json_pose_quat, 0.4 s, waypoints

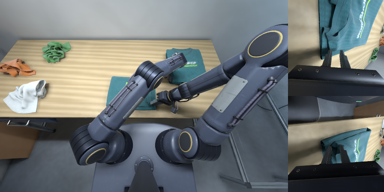R 307 -64 851, 1 66 -75, 0 75 66, 22. L 511 -60 850, 1 67 -74, 0 74 67, 22. Base. Head 0 63. Camera 36 -2 1492, 45 0 -89, 0 -100 0
{"right": {"position": [0.307, -0.064, 0.851], "rotation": [0.003, 0.001, 0.935, 0.356], "gripper": 0.022}, "left": {"position": [0.511, -0.060, 0.850], "rotation": [0.002, 0.003, 0.934, 0.358], "gripper": 0.022}, "base": [0.000, 0.000, 0.000], "head": [0.001, 1.100]}

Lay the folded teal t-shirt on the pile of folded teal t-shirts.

{"right": {"position": [0.307, -0.072, 0.872], "rotation": [-0.001, 0.002, 0.967, 0.255], "gripper": 0.056}, "left": {"position": [0.513, -0.069, 0.872], "rotation": [-0.001, 0.000, 0.968, 0.253], "gripper": 0.056}}
